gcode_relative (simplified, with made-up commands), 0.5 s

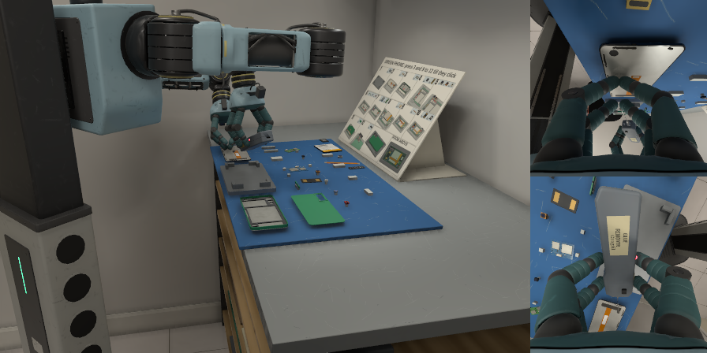R 373 -140 100, -9 -24 -97, -94 34 0, 31, tips 18 -24 131, 19 24 130, -19 27 131, -19 -24 130. L 470 42 42, -40 -50 -77, 78 -63 1, 0, tips 18 7 130, 19 -6 129, -19 -8 130, -19 9 131. Base. Camera -466 -881 401, 72 60 -33, 64 -77 -1

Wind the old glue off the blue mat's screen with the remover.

T1 G91 G1 X15.6 Y-6.7 Z-2.6 A0.0 B0.0 C0.0 S16.8
T2 G91 G1 X0.0 Y0.0 Z0.0 A0.0 B0.0 C0.0 S1.8
